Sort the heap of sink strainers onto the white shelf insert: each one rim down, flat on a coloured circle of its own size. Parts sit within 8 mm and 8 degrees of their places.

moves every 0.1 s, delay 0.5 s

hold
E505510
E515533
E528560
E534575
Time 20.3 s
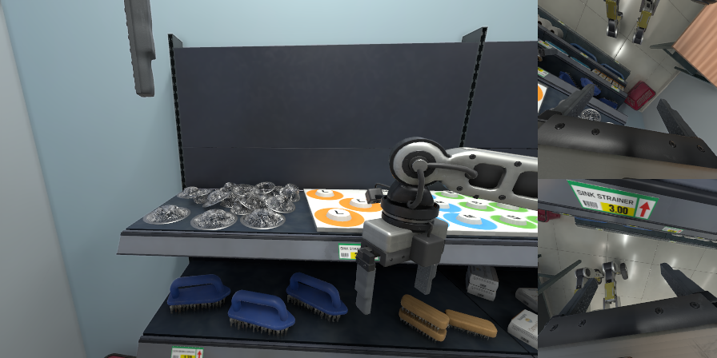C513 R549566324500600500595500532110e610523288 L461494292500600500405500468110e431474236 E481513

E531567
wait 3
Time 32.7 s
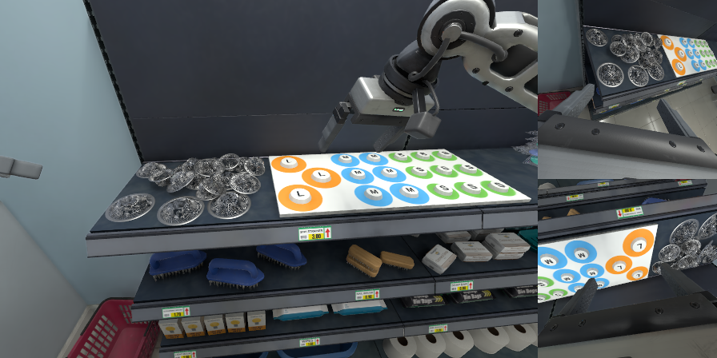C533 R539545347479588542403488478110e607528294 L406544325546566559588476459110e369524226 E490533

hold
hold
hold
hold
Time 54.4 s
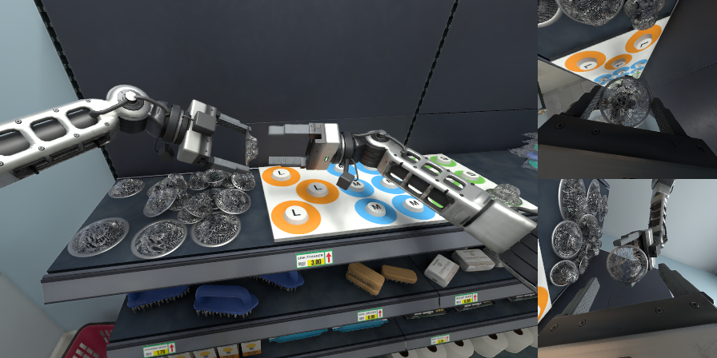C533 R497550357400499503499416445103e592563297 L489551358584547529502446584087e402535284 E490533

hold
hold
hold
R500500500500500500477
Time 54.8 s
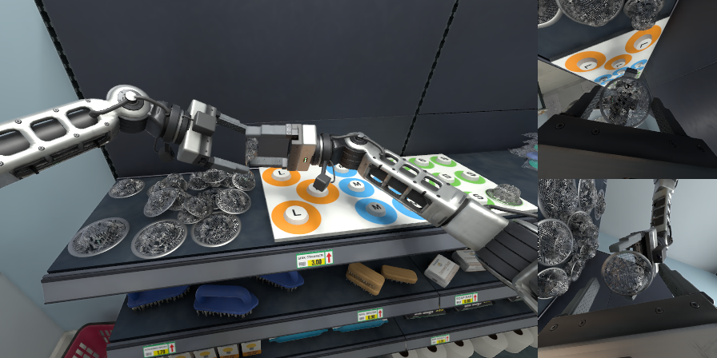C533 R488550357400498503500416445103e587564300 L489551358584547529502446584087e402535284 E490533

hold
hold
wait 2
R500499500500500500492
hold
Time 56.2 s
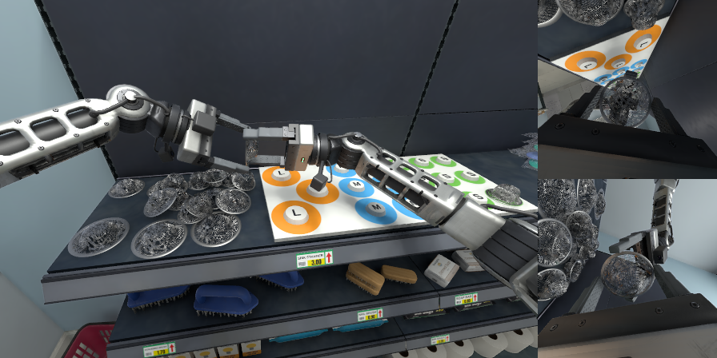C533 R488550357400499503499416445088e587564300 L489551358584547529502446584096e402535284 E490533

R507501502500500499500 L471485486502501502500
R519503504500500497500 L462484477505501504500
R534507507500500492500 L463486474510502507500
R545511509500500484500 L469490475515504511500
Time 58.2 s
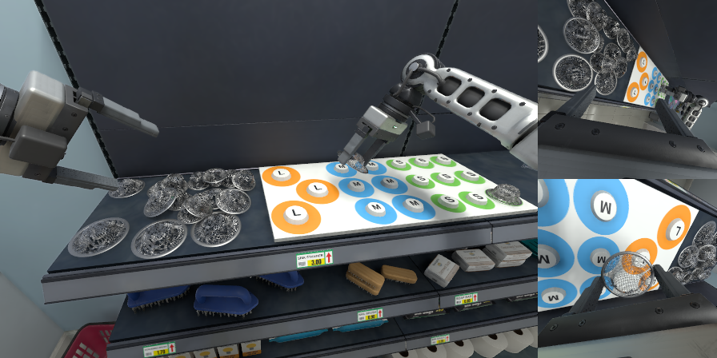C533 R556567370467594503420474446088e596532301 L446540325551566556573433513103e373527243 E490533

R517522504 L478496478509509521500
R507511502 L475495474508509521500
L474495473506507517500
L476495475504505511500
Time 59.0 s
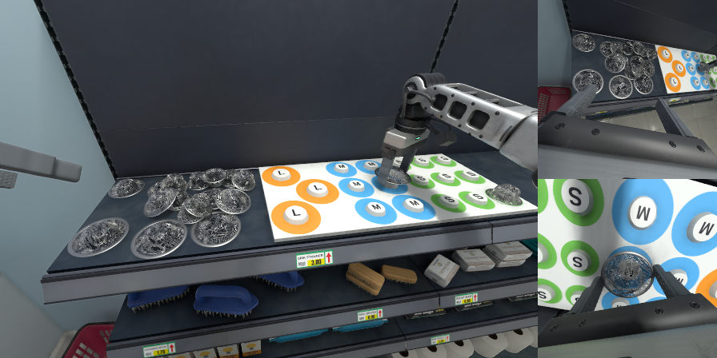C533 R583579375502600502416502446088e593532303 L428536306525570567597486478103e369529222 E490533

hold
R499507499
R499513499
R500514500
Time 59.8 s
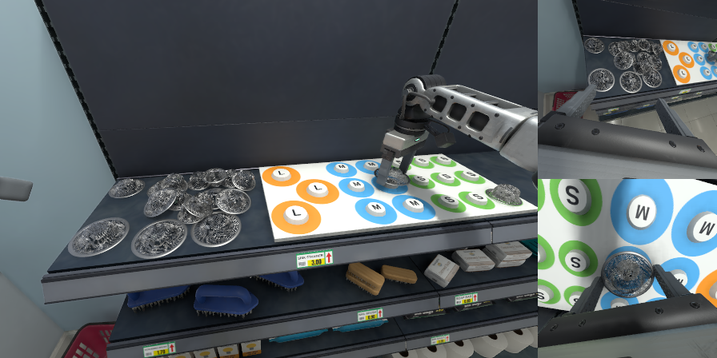C533 R582582375501600502416502446088e594533303 L423535301524570567597491476103e370531216 E490533

hold
R500500500500500500510 L500500500500500500478
hold
hold
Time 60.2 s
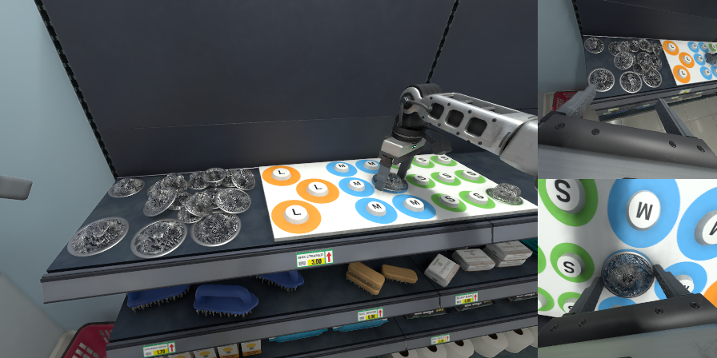C533 R582584375501600502416502446088e594533303 L423535301524570567597491476103e370531216 E490533

hold
R499498500 L501501502
R498486499 L506505513
R494474498500499501500 L512510526499501501500e500490526
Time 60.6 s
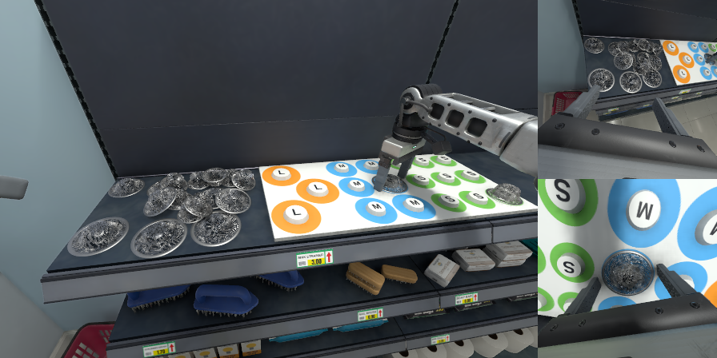C533 R582584375501600502416502446098e594533302 L423535301524570567597491476081e369531216 E490533

R484469496501494507500 L518515537498504503500
R473470493501489515500 L521517544497507505500
R471477492502486520500 L522520547496509506500
R473484493503485522500 L523520547495509506500
R475488493504485522500 L523520547495510506500
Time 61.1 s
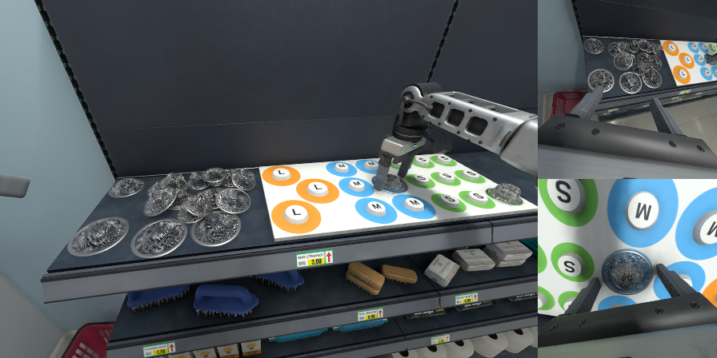C533 R582580374501600502416502446098e594531303 L425536305524570567597491476081e369529222 E490533

R475488494506485523500 L523520547495510506500e522494551
R475488493507485523500 L523520547496510506500
R475488493508486523500 L523519547496511506500
R475489493509487523500 L523520546495511505500
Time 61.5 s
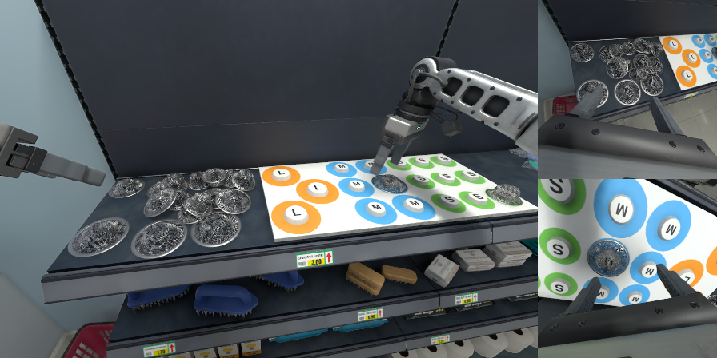C533 R571569372479598504427486433098e597530300 L434544324525576561594496466081e373525244 E490533

R476489494510488523500 L523519547496511504500
R476488493512488522500 L523519547496510504500
R476487493513489522500 L522519546497509503500
R476487493513491523500 L519517541498506502500
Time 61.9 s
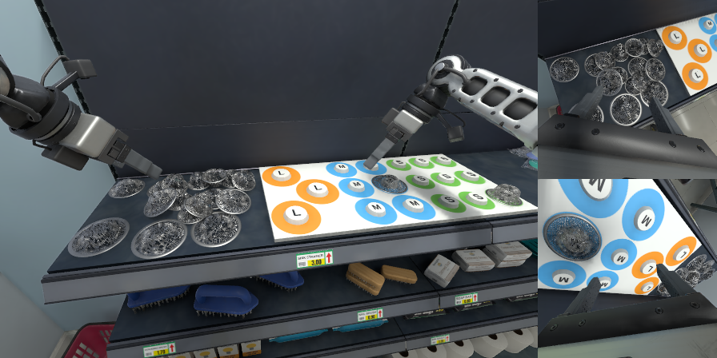C533 R560564369447585504451473417098e601535297 L444553344526582551588501453081e384523266 E490533

R476487493513492523500 L516514534499503501500
R476486493514493522500 L509507520
R476486492514494521500
R474486491512496517500
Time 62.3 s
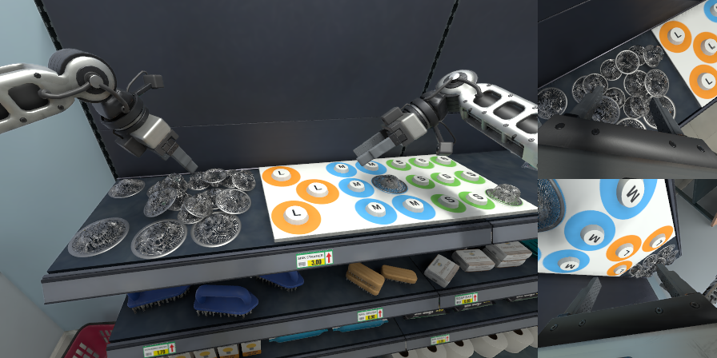C533 R550559366422562504477477406098e605541294 L454561363528587541580503439081e402526283 E490533

R474488491508497512500
R484492494504498507500
hold
R500500500
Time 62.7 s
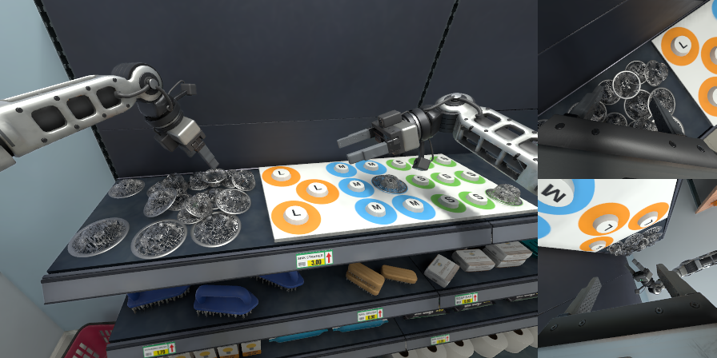C533 R539553363405532504493492401098e605549291 L459566375528588538577503436081e413527289 E490533

hold
L500501501
L502506503
L505512505
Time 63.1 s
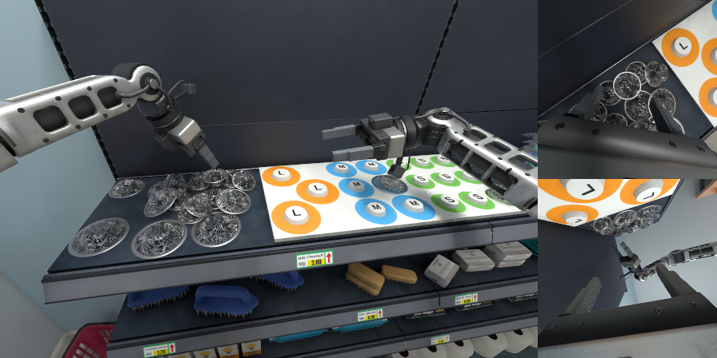C533 R531549360402517503498502400098e605552291 L459566375528588538577503436081e413527289 E490533

L507519508
L508523510
L508524510
L507522510
L505517508
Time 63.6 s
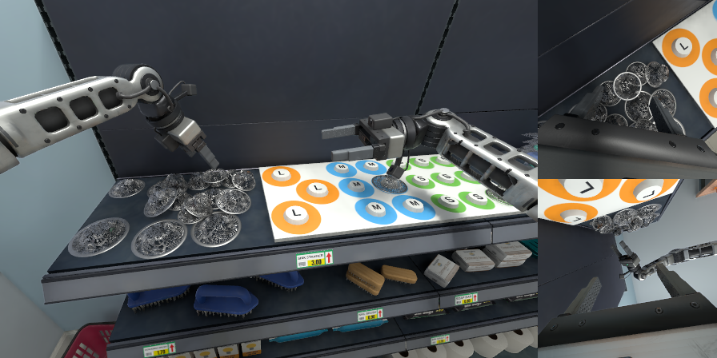C533 R531549360402517503498502400098e605553291 L460567376528588538577503436081e414529290 E490533

L504512505
L502506502
hold
hold
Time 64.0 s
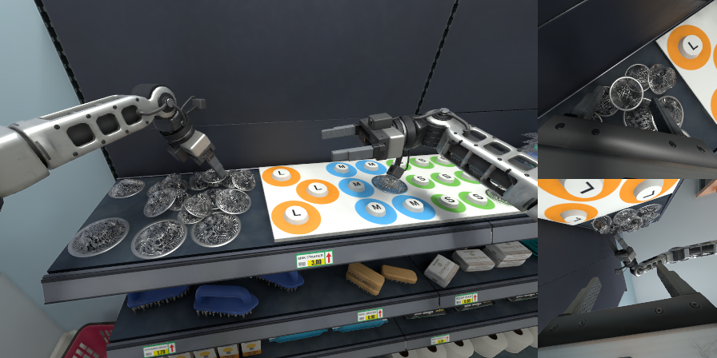C533 R531549360402517503498502400098e605552291 L463577380528588538577503436081e421533293 E490533

hold
hold
L500500500500500500479
hold
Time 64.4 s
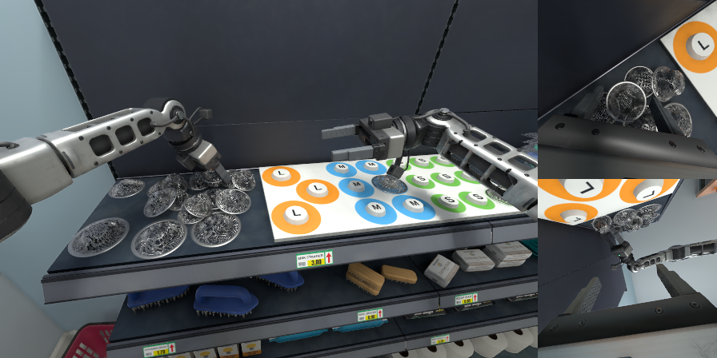C533 R531549360402517503498502400098e605552291 L464581381528588538577503436081e423535293 E490533

hold
hold
L500500500500500500492
hold
hold
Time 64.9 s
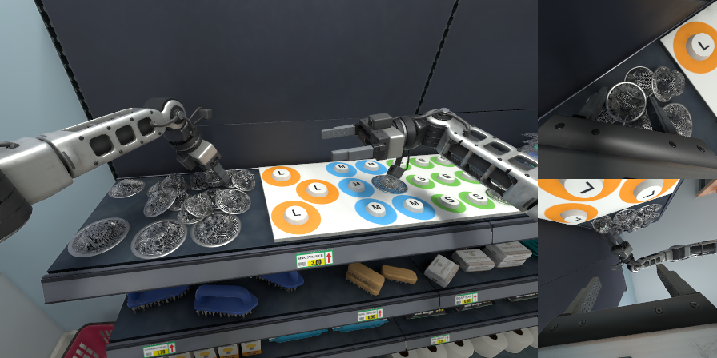C533 R531549360402517503498502400098e605552291 L464581382528588538577503436067e423535293 E490533

R495501499500500500468 L501486500
R489502498501501501500 L502472498500500498500
R485502497503501502500 L509463492501498492500
R485501497506501503500 L515465488501495485500
R484501497507501504500 L517472487500493479500
R484502497507501505500 L517480488499493475500
R484502498507501505500 L517485488498493473500
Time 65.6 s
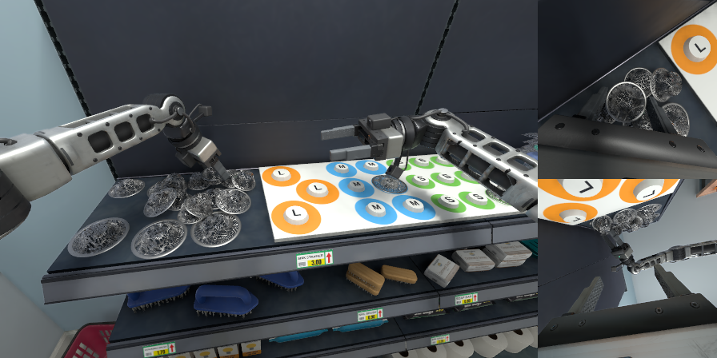C533 R529550360401517503497502400065e605553291 L465575381529588538577502436067e422532293 E490533

R484502498508502505500 L517486487498493472500
R483502497508502504500 L517487486497495472500
R483502497508502504500 L517487486495496472500
R484501498508502505500 L517487486494497473500e488521490
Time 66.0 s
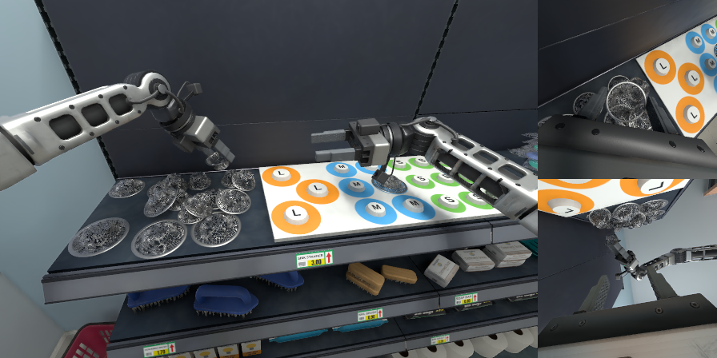C533 R522550359401511506495511401066e604557290 L472563376549577542580480443067e413532289 E490533

R484502497507502505500 L517488486494498473500e490521490
R484502497507502504500 L516488485493499473500e494526491
R484502497506502503500 L516488485493500474500
R485502498504502502500 L517489484494501479500
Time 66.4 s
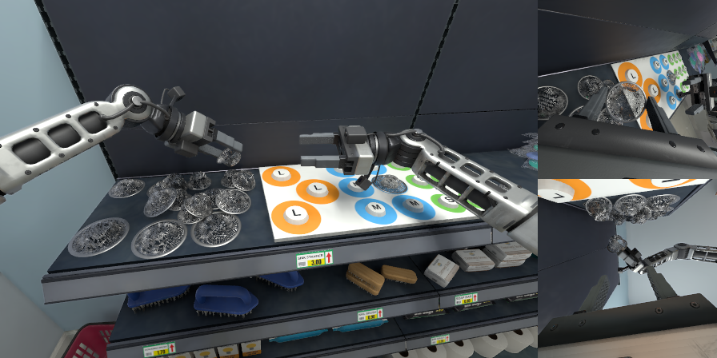C533 R515551358400503509492522403066e603561290 L479557370572554544569446452067e404542285 E490533

R488502498502501502500 L516490484496501485500
R493501498501500501500 L510494489498501492500
L504498495
hold
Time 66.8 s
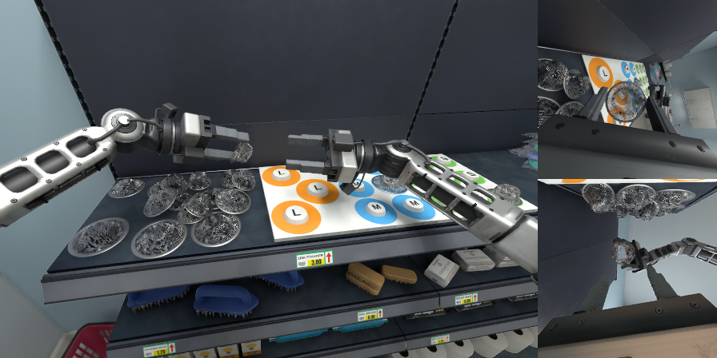C533 R508552357401496512487532406066e600566289 L486552364587527541543419461067e401552281 E490533

L500500500
R499500500
R492500501500501500500
R483500501e494498506
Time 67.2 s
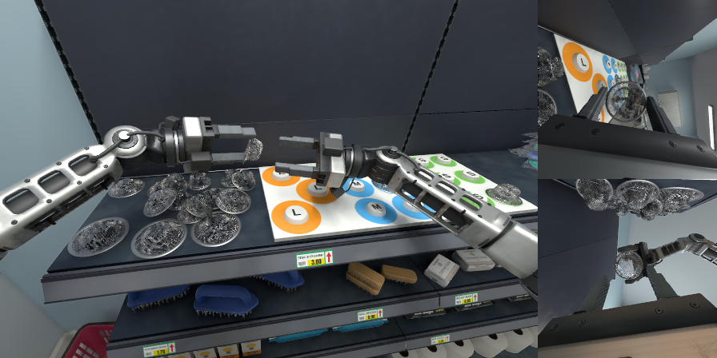C533 R504552356401494513486534407066e598567290 L490549359591515539531412464067e401556279 E490533

R475500502500501500500
R472499503
R477499503499501500500
R484499503
R492500502
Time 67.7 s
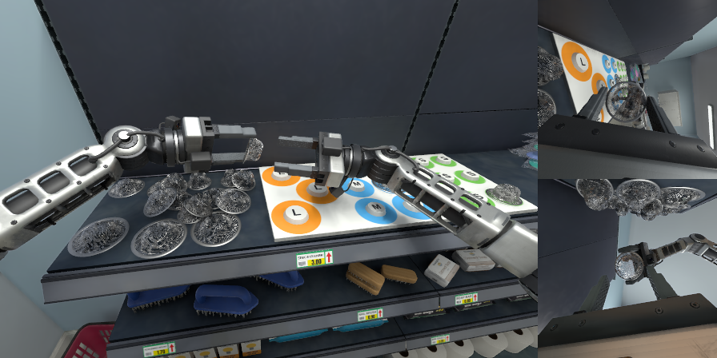C533 R502552356401495514485533407066e597567291 L490549359591516539531412463067e401556279 E490533

hold
hold
hold
hold
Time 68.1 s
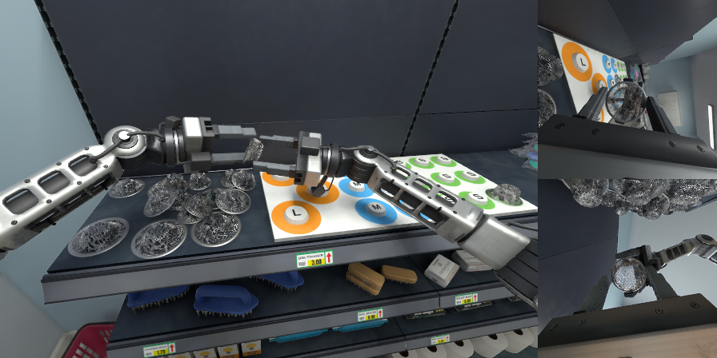C533 R492552357401495515484533407066e592567295 L490549359591516539531412463067e401556279 E490533

R500500499500500500475
hold
R500500500
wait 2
R500500500500500500491
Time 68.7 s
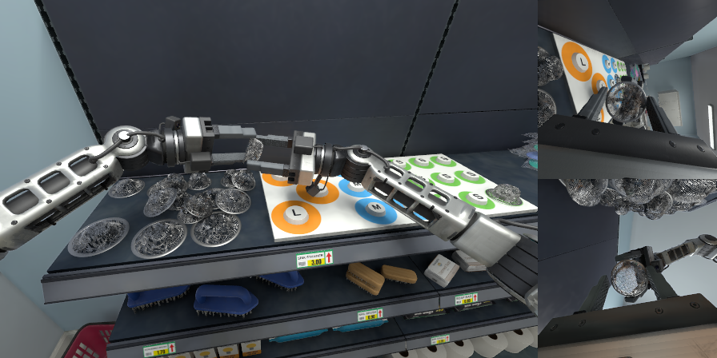C533 R491552358401495515484533407066e591567296 L490549359591516539531412463067e401556279 E490533

hold
hold
L500500500500500500516
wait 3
L494499497
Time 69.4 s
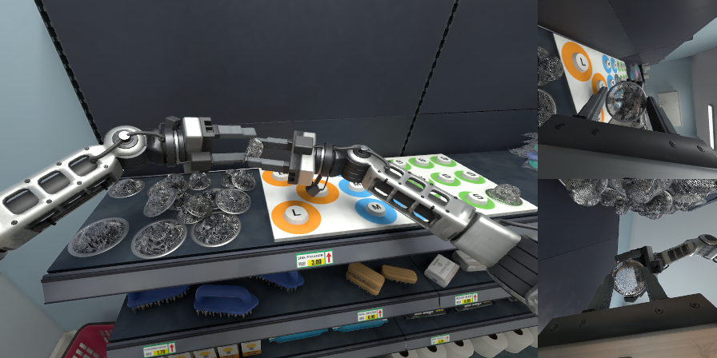C533 R491552358401495515484533407049e591567296 L490549359591516539531412463067e401556279 E490533

L482497492
R507500500500500499500 L469494484500500501500
R520502500500500498500 L461492476501499503500
R537504501500501494500 L460492470502496508500
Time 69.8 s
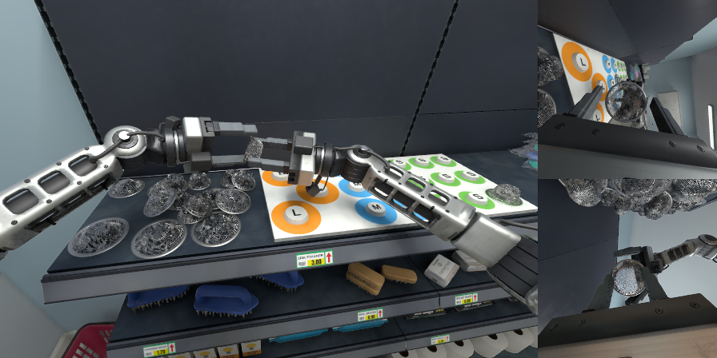C533 R491552358401495515484533407049e591567295 L490549359591516539531412463083e401556279 E490533

R551507501500501488500 L461492467504493514500
R558508501499502482500 L463493467505492518500
R558510501499502477500 L464494468505491520500
R557511501499502473500 L465494468504491522500
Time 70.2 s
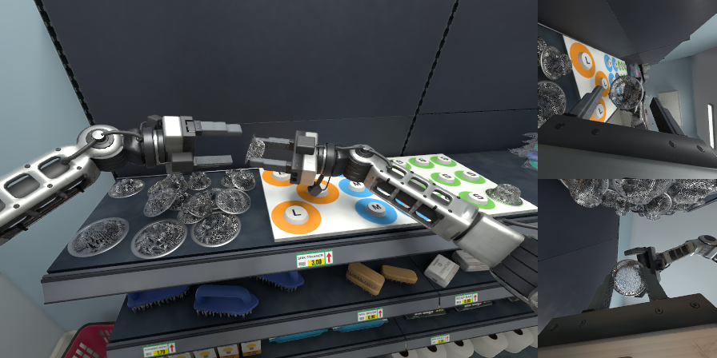C533 R494552358401496515484533407049e594567294 L479547353590517540533413463083e392555271 E490533

R556511501498503472500 L465493467504492522500
R556511501498503472500 L465493467503493523500
R555511502498502471500 L465493467503494523500
R556510502498501471500 L465493466502494523500
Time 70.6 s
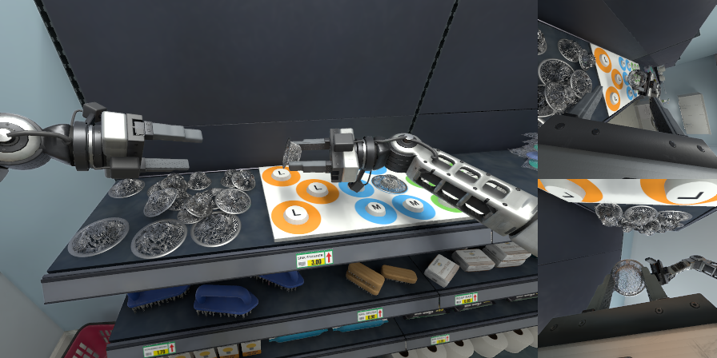C533 R517556358404520518490535407049e607556287 L462544339578534552557427463083e377543255 E490533

R557509501498501472500 L465493466501494523500
R558509500498502472500 L464492465500495523500
R558509501497502472500e501484501 L463492464499496522500
R558508501497501472500e499486503 L467492466499497517500
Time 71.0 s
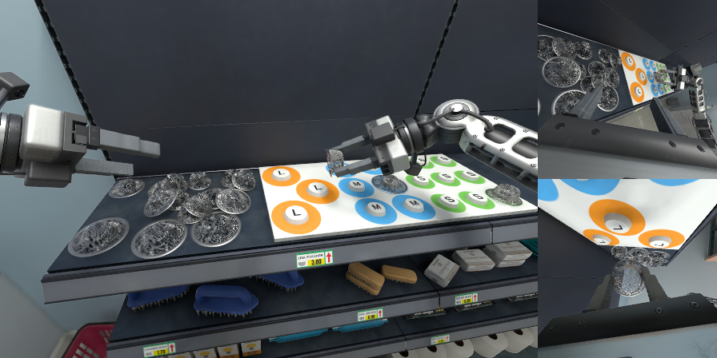C533 R542560358421558520501534406049e613545283 L447541325556554563582452467083e371534239 E490533

R558507500497500471500 L473492471499498510500
R558507500497500471500 L483494481
R558506501497500472500 L493498492
R559506501496500472500 L498500499
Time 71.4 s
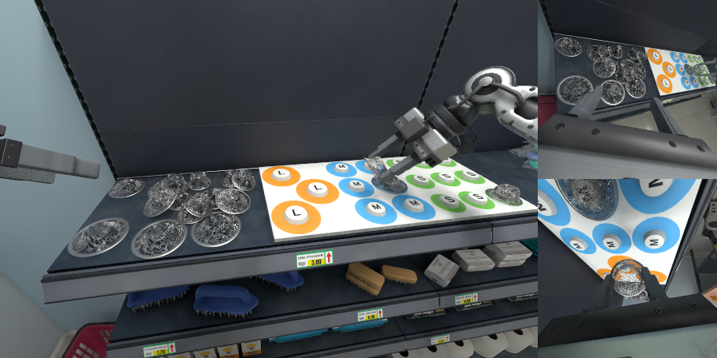C533 R567564358451585519512528405049e615538282 L431537310531567567595482475083e369531226 E490533

R561505501496500472500 L500500500
R563507501496500475500
R563511501497500481500
R553517501498500488500
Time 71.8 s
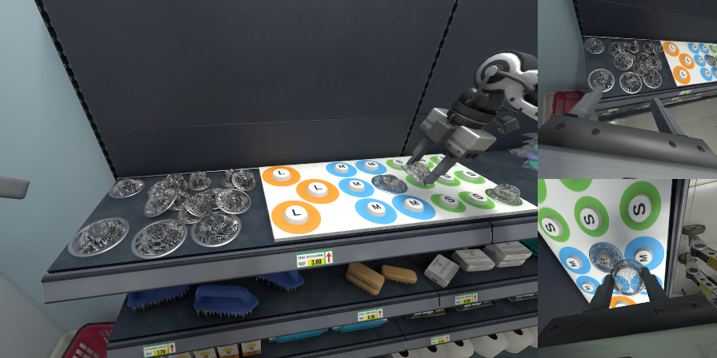C533 R592567358490598514520516403049e614535284 L423535301523570568597491477083e369531216 E490533

R537523501500499494500
R520520501
R507510501
R501503501500500500500
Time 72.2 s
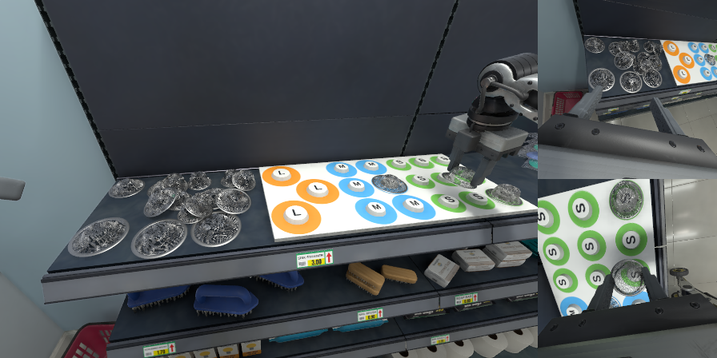C533 R619570358525597508522502402049e614534284 L423535301523570567597490476083e370531216 E490533

hold
hold
R498506500
R498512500
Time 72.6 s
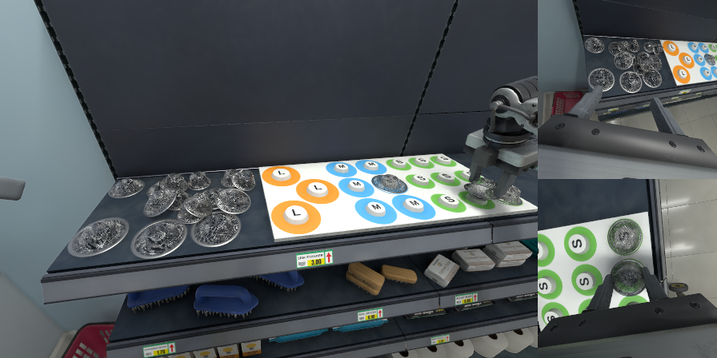C533 R630577358530595508523501403049e615536282 L423535301523570567597490476083e369531216 E490533

R499514499
R500512499
R500507500
hold
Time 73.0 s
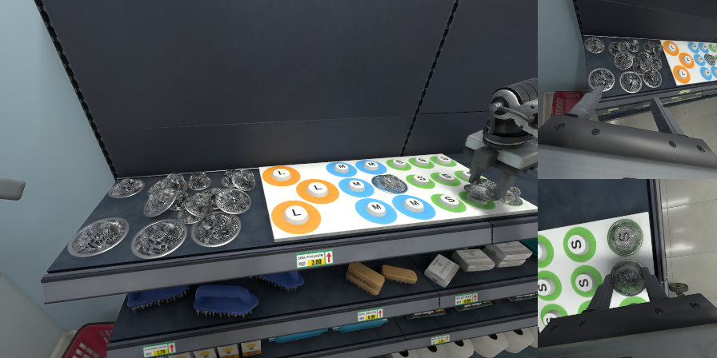C533 R629578358530595508522501403049e615536282 L423535301523570567597490476083e369531216 E490533

hold
R500501500499500500510
hold
hold
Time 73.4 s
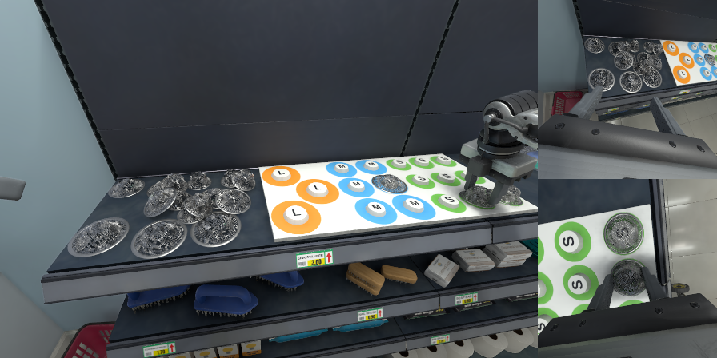C533 R629582358530595508522501403049e615537282 L423535301523570567597490476083e369531216 E490533

R500501500500500500500
hold
hold
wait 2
R498493499 L508500502500501500500
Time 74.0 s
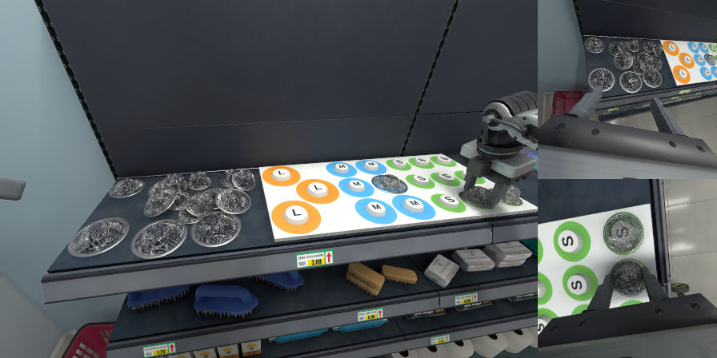C533 R629582358530595507522501403048e615537282 L423535301523570567597490476083e369531216 E490533

R495480499 L522499505500503500500
R484472497501502501500 L538499508501507499500
R468473492501506503500 L550499510502512498500
R458480489501511504500 L556499510502516497500e505492543
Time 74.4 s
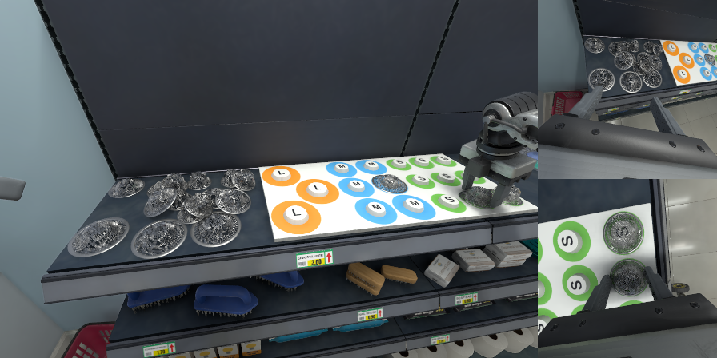C533 R629583358530595507522501403058e615537282 L423535301523570567597490476083e369531216 E490533

R455487488502514506500 L558498510503518497500
R455492489502516507500 L558497510504519496500
R457494489502518507500 L558498509504519496500
R456495489501518507500e496498506 L557497510505518496500
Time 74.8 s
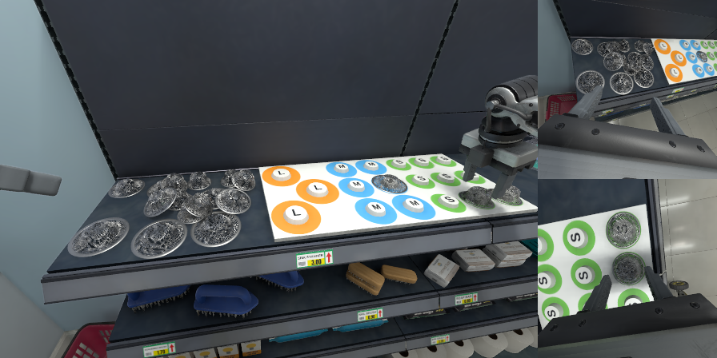C533 R622573356528596507518502402058e615535282 L438535304531569565594490467083e370530229 E490533

R456496488501517507500e495498506 L557497510506517495500
R456496488500517507500e494499507 L552497509505514496500
R456495489500518507500 L545499508503509497500
R455494489500518507500 L531498506
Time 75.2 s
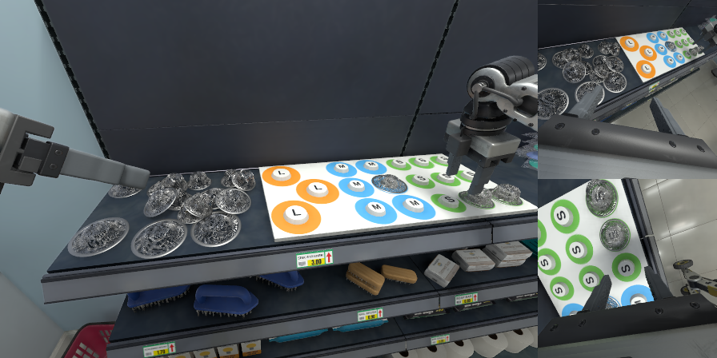C533 R603568351521598505495506400058e614535283 L463534308551564557581487442083e375527249 E490533

R454494488500517507500e493489508 L514500502501501499500e508498510
R456494488499514505500e492485508 Le502498501
R460494489499510503500e491488509
R471497493499505502500e492494508
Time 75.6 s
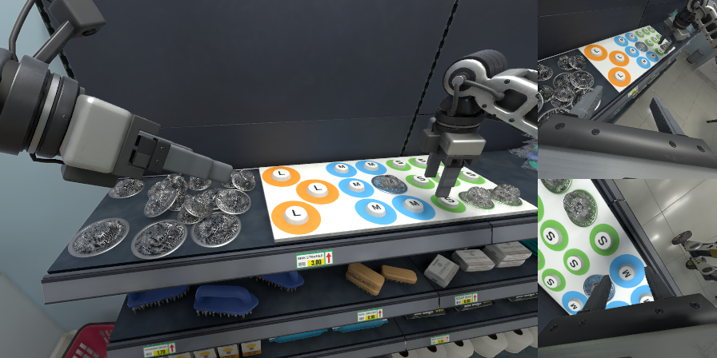C533 R584567346512599502469506405058e612535286 L485533312565558549567488426083e384527266 E490533

R487499497e497498503
Re500499500
hold
hold
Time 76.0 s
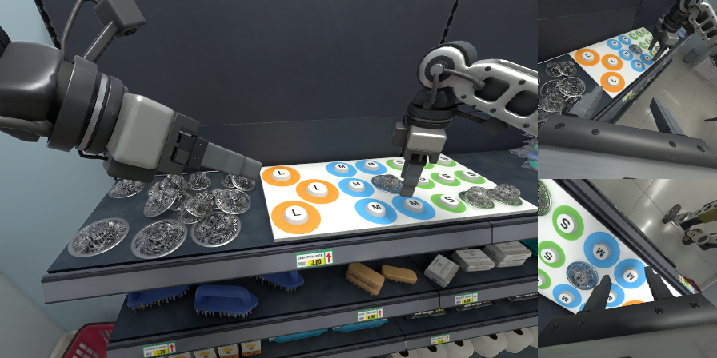C533 R566564342506600499451502413058e608530290 L489533312566557549566488426083e387526269 E490533

B500500503
B500500511
B499500522
B499500534
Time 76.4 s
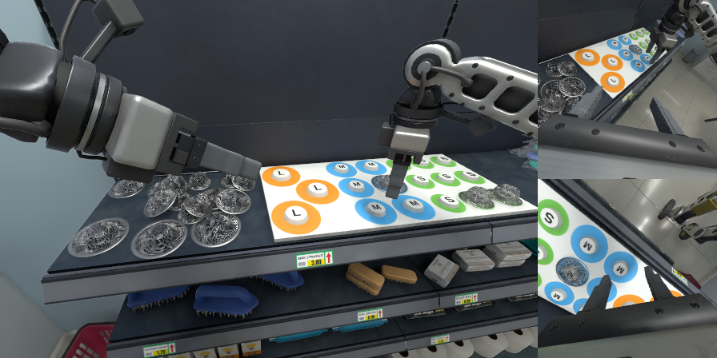C533 R562564341505600499449501414058e607529291 L488533312566557549566488426083e386527269 E490533

R498500500 L499499500 B500500546
B501500556
R499500501 L499500501 B500500563
B500500570
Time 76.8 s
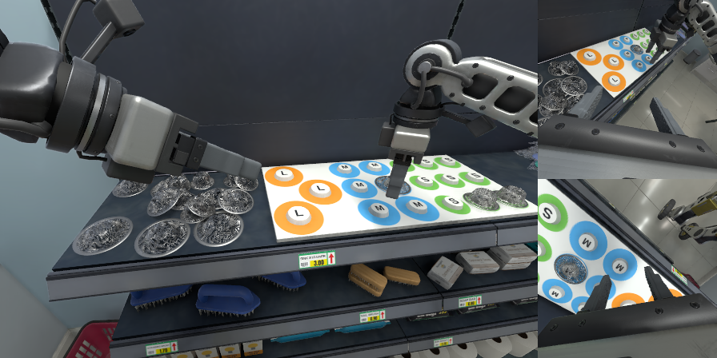C533 R562564341505600499449501414058e607529291 L488533312566557549566488426083e386526269 E490533

L499500499 B500500575
R499500500 B500500578
R499500501 B500500579
B500500578
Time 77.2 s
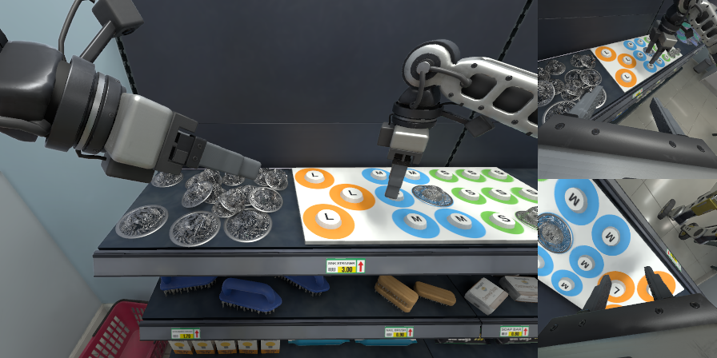C533 R562564341505600499449501414058e607529291 L488533312566557549566488426083e386526268 E490533

B500500576
B500500571
B500500565
B500500557
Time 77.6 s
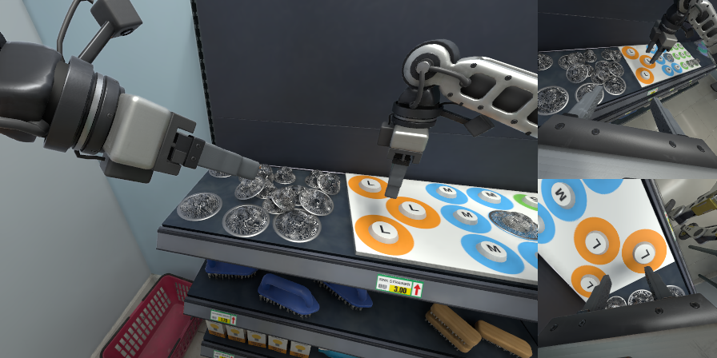C533 R562564341505600499449501414058e607529292 L488533312566557549566488426083e386527268 E490533

R501500499 L501500500 B500500548
B500500537
B500500525
R501500500 L501500500 B500500513
